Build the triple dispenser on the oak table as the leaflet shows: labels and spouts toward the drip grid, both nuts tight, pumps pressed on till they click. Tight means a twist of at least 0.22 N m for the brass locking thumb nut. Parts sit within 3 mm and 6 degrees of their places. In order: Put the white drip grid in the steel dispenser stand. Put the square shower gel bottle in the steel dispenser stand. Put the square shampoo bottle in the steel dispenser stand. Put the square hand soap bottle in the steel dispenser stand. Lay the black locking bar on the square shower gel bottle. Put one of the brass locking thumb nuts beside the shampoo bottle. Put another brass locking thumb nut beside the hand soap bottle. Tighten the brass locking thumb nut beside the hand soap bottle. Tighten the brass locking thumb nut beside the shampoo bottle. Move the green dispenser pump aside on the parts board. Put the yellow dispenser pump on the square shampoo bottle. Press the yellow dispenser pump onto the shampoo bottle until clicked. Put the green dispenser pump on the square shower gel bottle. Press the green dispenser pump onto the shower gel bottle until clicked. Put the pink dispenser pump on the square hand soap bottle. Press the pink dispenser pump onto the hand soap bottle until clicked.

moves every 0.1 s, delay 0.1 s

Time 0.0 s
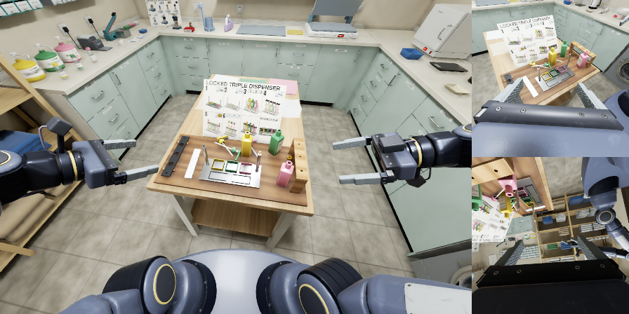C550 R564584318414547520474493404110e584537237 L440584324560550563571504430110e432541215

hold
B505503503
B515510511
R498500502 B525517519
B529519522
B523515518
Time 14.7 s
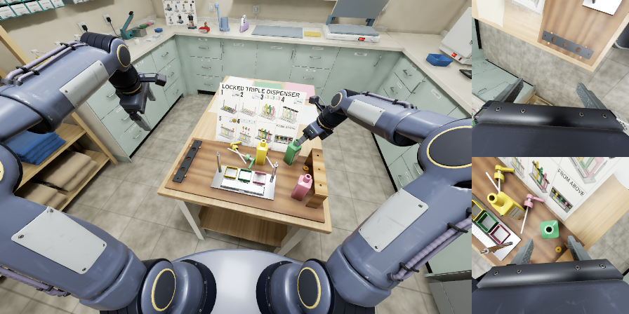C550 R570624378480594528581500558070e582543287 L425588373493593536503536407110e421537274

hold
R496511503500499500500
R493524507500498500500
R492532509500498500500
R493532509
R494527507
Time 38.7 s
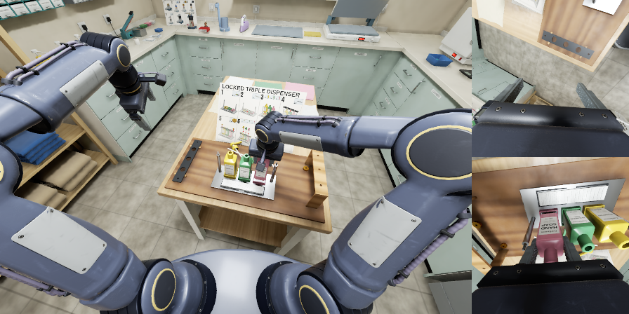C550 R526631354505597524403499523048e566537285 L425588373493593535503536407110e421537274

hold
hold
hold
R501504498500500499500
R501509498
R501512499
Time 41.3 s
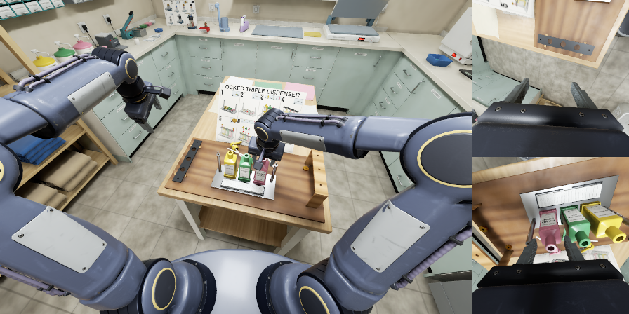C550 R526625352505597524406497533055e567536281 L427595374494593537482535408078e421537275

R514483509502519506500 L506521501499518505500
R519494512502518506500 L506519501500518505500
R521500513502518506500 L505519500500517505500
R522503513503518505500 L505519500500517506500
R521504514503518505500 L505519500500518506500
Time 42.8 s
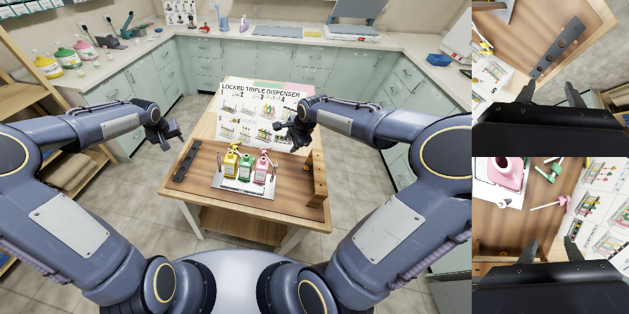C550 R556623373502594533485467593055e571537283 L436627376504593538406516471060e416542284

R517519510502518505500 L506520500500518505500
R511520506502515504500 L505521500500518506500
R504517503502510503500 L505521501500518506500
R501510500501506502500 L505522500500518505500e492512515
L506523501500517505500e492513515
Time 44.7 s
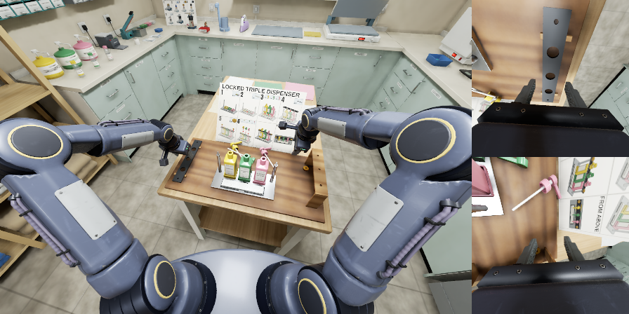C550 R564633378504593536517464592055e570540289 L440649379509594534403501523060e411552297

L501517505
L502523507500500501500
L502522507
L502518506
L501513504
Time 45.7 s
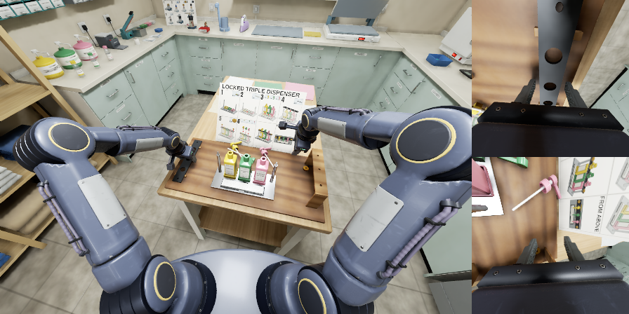C550 R564633378504593536517464592055e570540289 L441662383507594533403499523060e413559306

L500500499500500500460
L500500499500500500460
L500500499500500500490
L500500499500500500490
L500497499500500500490
L500486499
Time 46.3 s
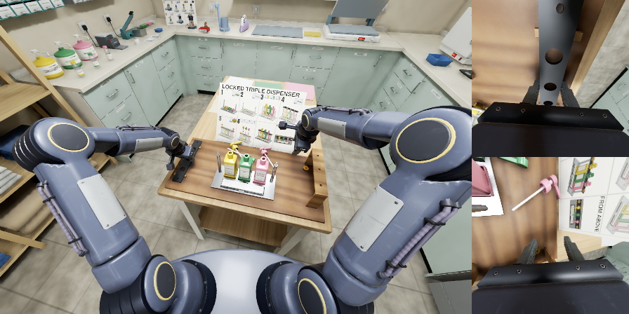C550 R564633378504593536517464592055e570540289 L441662383508594533403500523041e413558306

L500472500501502500500
L501459500501508500500
L502453498500515500500
L504451498500518500500
L507454497500518500500
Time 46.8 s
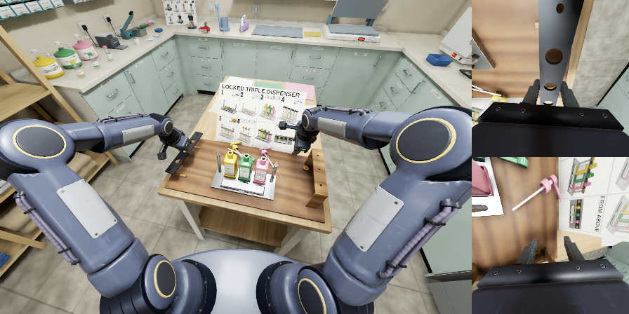C550 R564633378504593536517464592055e570540289 L441644383512594532407499538041e411554299

L515460494500518500500
L522467491500518500500
L529475489500518500500e500500499
L534483487500518500500
L536488486500518500500
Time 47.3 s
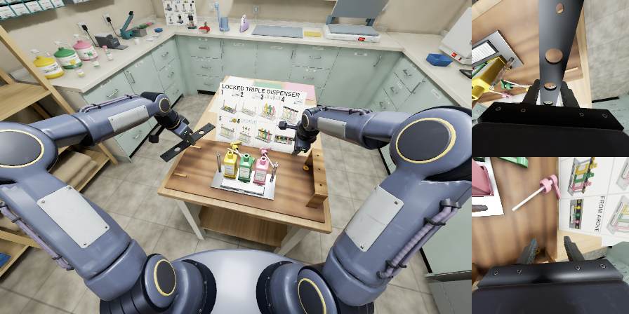C550 R564633378504593536517464592055e570540289 L452626379522594526425499566041e409551294

L538489486500519500500
L538490486500519500500
L535491486500518500500
L536490485500518499500
L535490486500518500500
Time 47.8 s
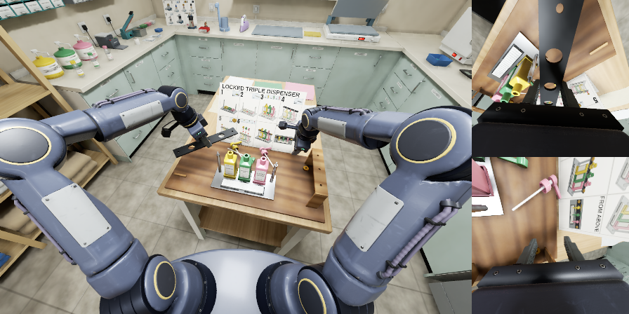C550 R564633378504593536517464592055e570540289 L472621372530594517453499588041e412551297

L535490486500518500500
L536490486500518500500
L537490485500518500500
L538490484500518499500e513508518
L539489484500518499500
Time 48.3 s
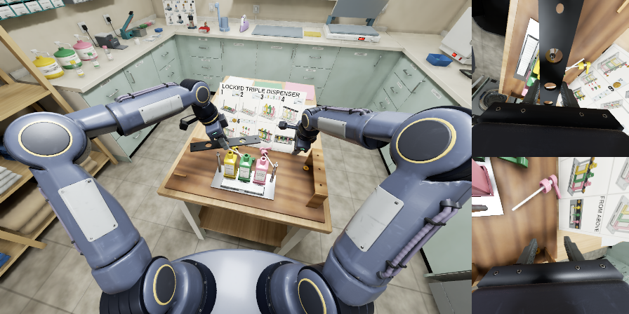C550 R563633378504593536517464592055e570540289 L492615365533594506486499599041e418553303

L538491485500518500500
L536501485500518500500
L529513487500516500500
L516521492500513500500
L504522497500508500500
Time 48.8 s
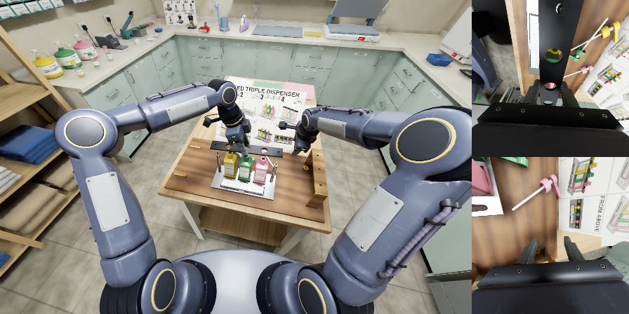C550 R563633378504593536517464592055e570540289 L510617357534594494518500598041e427558313

L499515498500504499500
hold
hold
hold
hold
L499503500500500501500
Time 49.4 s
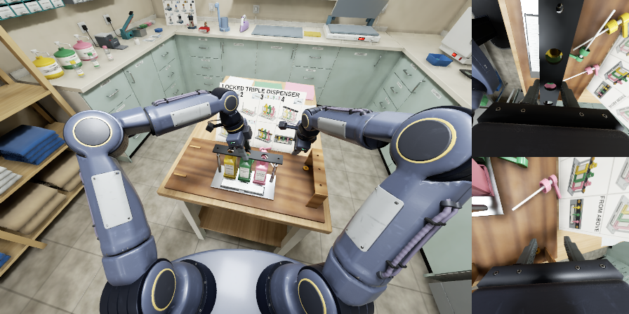C550 R563633378504593536517464592055e570540289 L511622357534594492523500597041e428561315

L498507500
L498508500
L498508499
L499509499
L499511499
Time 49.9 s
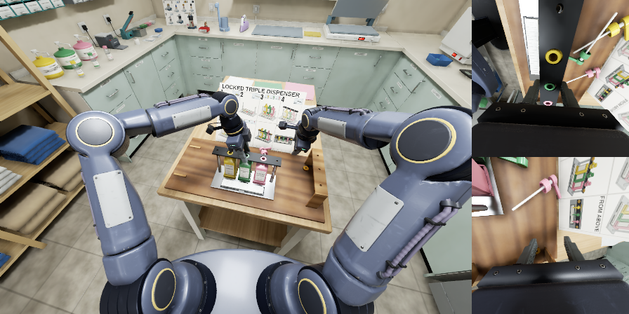C550 R563633378504593536517464592055e570540289 L510626357533594492523500597041e427562316

L499512499
L500511499
L500506499
L500502499
hold
hold
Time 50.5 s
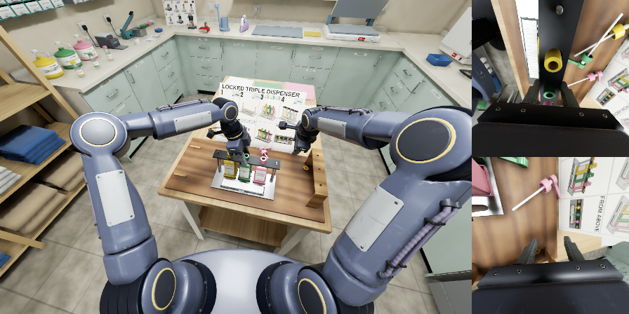C550 R563633378504593536517464592055e570540289 L510631358533594492523500597041e427563317

L500502499500500500511
hold
hold
R500499499
R502501497499500499481 L498492499
R505505495496500496500e493501507 L494480500501499501500
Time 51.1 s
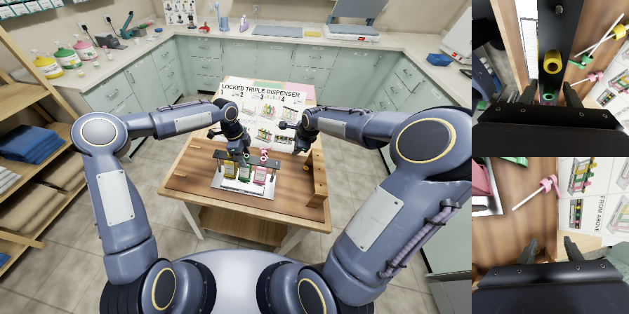C550 R564633378504593536517464592055e570540289 L510631357533594492523500597052e427563317

R507509494493499493500e489503512 L488469503502497502500e495490490
R509511493491499490500 L482463507505494503500
R511513492489500489500 L472470512507492505500
R512512492488500488500 L460486518508491506500
R511512492488500488500 L451499522508490506500
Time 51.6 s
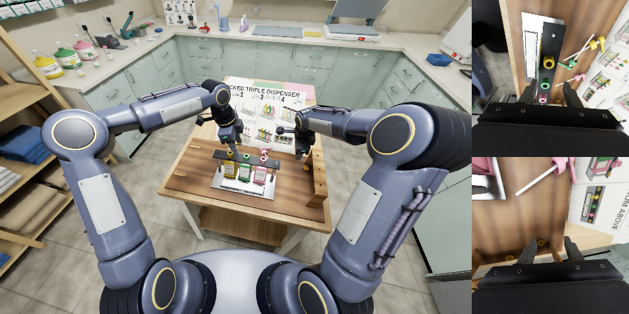C550 R568639374518596521511477597055e565542294 L500617362528596503514493599052e424556310

R511512492488499488500 L447502524509490506500
R511511492489499489500 L449502522509490506500
R511512492489499489500 L449501522509489507500
R511513493491500491500 L448501522509489507500e488497488
R510514495494500494500 L449501523509490506500
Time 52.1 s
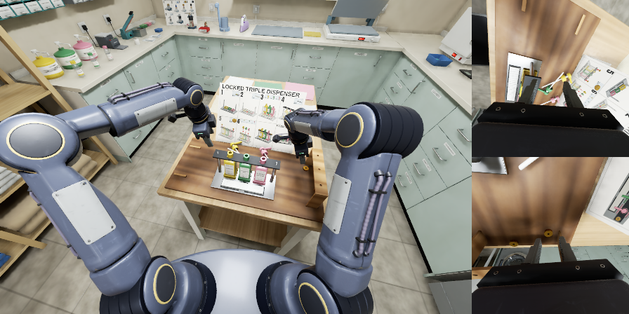C550 R575646371538592501507496600036e558547304 L472618375514596523496478597052e417551300

R506511497497500497500 L450501522508491506500
R503505498 L450501521508491506500
L455500519507492505500
L465500514505494504500
L477500509503496503500
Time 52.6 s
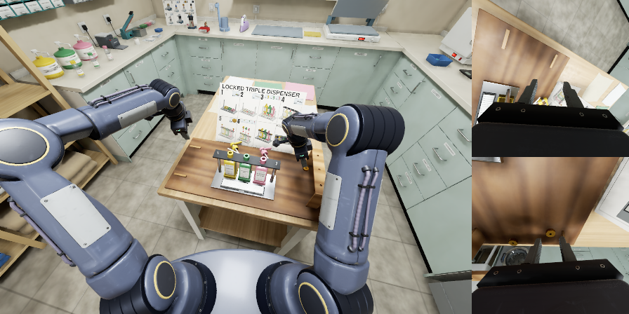C550 R577650370542591497507500600036e556550308 L446619386500593537484464592052e412551295

L491500503502498501500
L499499500
hold
hold
hold
R505508498
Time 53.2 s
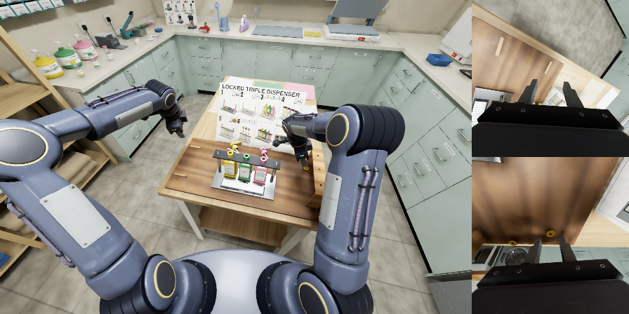C550 R577650370542591497507500600036e556550308 L442619388497592539482461590052e411551295

R509517498
R511522498
R511522499
R509519498
R507514498
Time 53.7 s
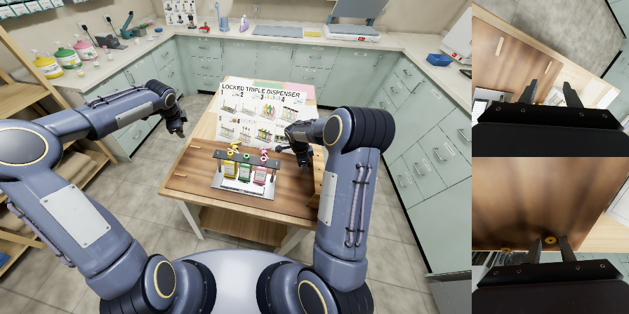C550 R582660369542591497507500600036e557554312 L442619388497592539482461590052e411551295

R504507499
hold
hold
R500499499501500500464
hold
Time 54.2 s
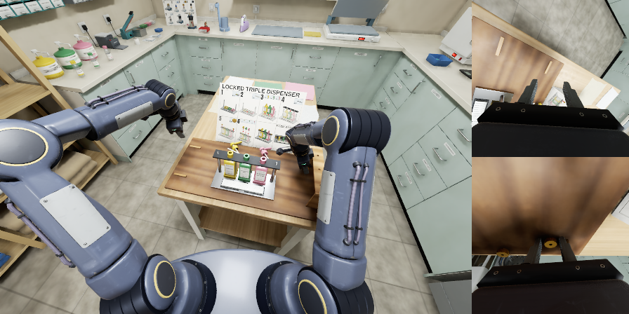C550 R583663369542591497507500600036e558556313 L442619388497592539482461590052e411551295

hold
hold
hold
hold
R498498500
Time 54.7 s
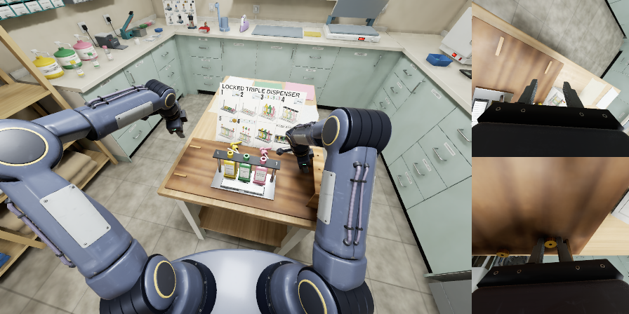C550 R583663369542591498507499600025e558555313 L442619388497592539482461590052e411551295

R491492507
R484485515500499500500
R482474518500494500500
R484464515500487500500
R490459510500483500500
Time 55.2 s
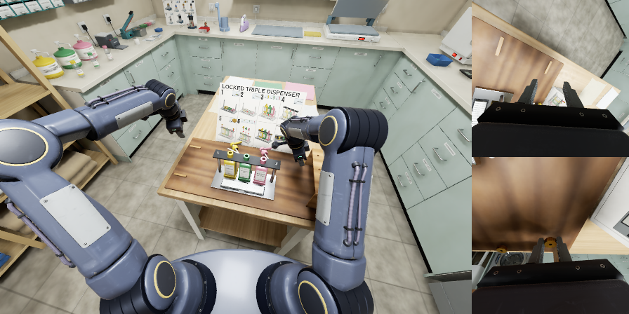C550 R577655375542591500501500600025e556555313 L442619388497592539482461590052e411551295

R495461504500482500500
R493465501500481500500
R487468499500481500500
R480472498500481499500
R476479496500481500500
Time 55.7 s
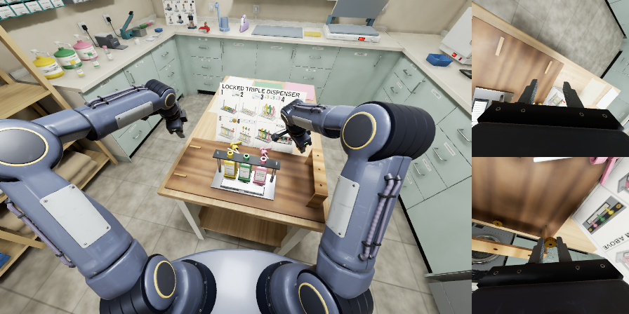C550 R569634378539591516463500593025e560544300 L442619388497592539482461590052e411551295

R471485496500481500500
R470490496500482500500
R468492496500481500500
R468493495500481500500
R468494495501480501500
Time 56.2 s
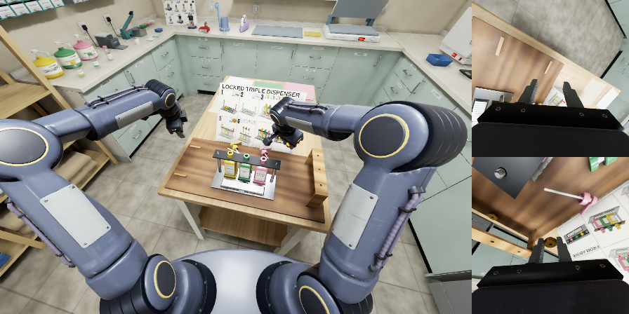C550 R555629376532591527435500576025e560541294 L442619388497592539482461590052e411551295

R469494495500480501500
R470494495500481500500
R469493495500482500500
R469494494500482500500
R469494494500481501500
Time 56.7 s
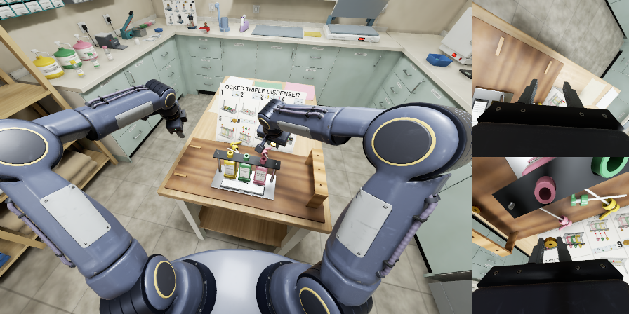C550 R536625373519591538411500545025e560538290 L442619388497592539482461590052e411551295

R469494495500480501500
R469493495500481500500
R469493494500482500500
R468493494500481500500
R467493493500480501500
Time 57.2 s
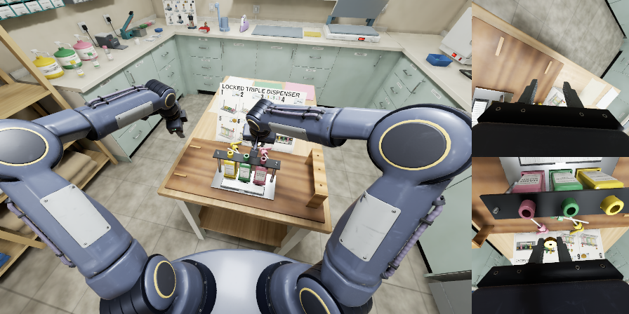C550 R520623371506591542401500515025e560538289 L442619388497592539482461590052e412551295

R467494493500481501500
R467494493500481500500
R466493493500481500500e493502505
R465493493500481501500
R463492492501481501500
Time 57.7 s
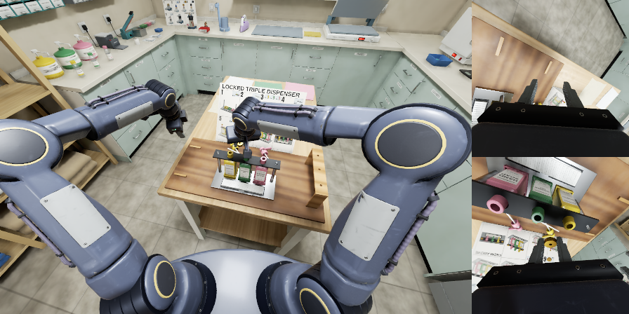C550 R502619368491591541402500478025e559539291 L442619388497592539482461590052e412551295

R462492492501482500500
R463493492500482500500
R471498494500486500500
R481504495500491501500
R490504496500495501500
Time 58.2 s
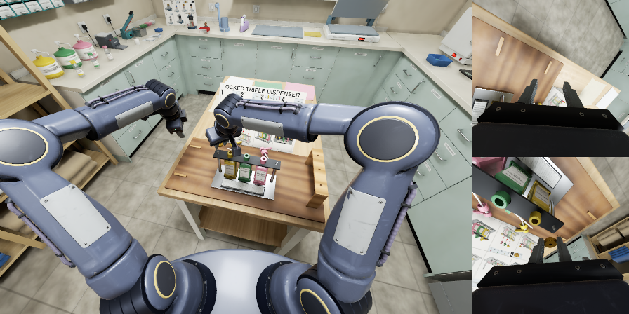C550 R483617365479591536414500450025e555541296 L442619388497592539482461590052e412551295

hold
hold
hold
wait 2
R501506499
R501512499
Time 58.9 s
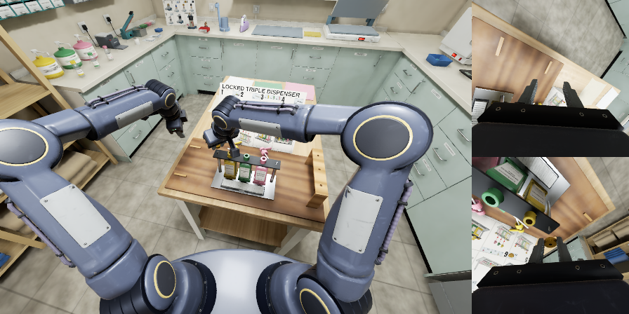C550 R482618364477591536415499447025e554542297 L442619388497592539482461590052e412551295

R501514500
R501513500
R501511499
R501510498
hold
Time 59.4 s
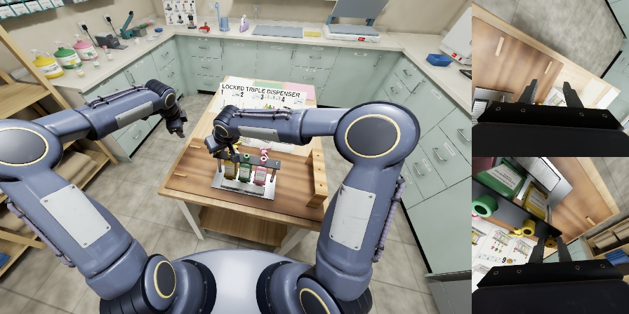C550 R482626364477591536415499447025e553543299 L442619388497592539482461590052e412551295

R501501499
hold
hold
hold
R501499499500500500510
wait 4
